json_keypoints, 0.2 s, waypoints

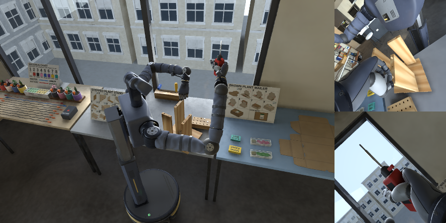R 548 -48 1533, -15 99 7, 95 13 28, 0, tips 24 33 125, 21 47 113, 6 33 95, -8 32 95, -26 44 104. L 417 164 1123, -2 -4 -100, 59 81 -4, 0, tips 17 -43 105, 19 -52 107, 7 -45 63, -10 -43 56, -22 -42 51. Base. Camera -78 -1076 2225, 21 71 -67, 93 -35 -8
{"right": {"points": [566.0, -166.5, 1523.9, 538.2, -49.5, 1530.0, 557.2, -47.0, 1535.6], "thumb": [23.8, 33.3, 124.6], "index": [20.6, 46.8, 112.5], "middle": [5.5, 33.0, 94.6], "ring": [-7.9, 32.1, 94.5], "little": [-26.2, 43.5, 104.0]}, "left": {"points": [419.7, 168.1, 1242.8, 422.7, 171.7, 1122.5, 410.9, 155.6, 1123.3], "thumb": [17.1, -43.0, 105.3], "index": [19.3, -52.1, 106.7], "middle": [6.8, -44.9, 62.9], "ring": [-10.2, -42.7, 56.0], "little": [-21.7, -42.2, 50.8]}, "base": [0.0, 0.0, 0.000]}

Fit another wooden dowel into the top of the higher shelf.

{"right": {"points": [565.3, -166.3, 1524.4, 537.4, -49.3, 1529.9, 556.5, -46.7, 1535.5], "thumb": [20.2, 53.7, 119.3], "index": [19.4, 32.9, 104.2], "middle": [6.1, 26.0, 77.7], "ring": [-5.9, 25.0, 84.7], "little": [-16.8, 35.7, 98.3]}, "left": {"points": [419.3, 168.0, 1241.2, 422.4, 171.9, 1120.9, 410.6, 155.6, 1121.8], "thumb": [22.4, -68.3, 83.0], "index": [26.4, -25.1, 83.6], "middle": [6.8, -44.9, 62.8], "ring": [-10.7, -43.0, 56.4], "little": [-21.3, -42.2, 50.7]}}
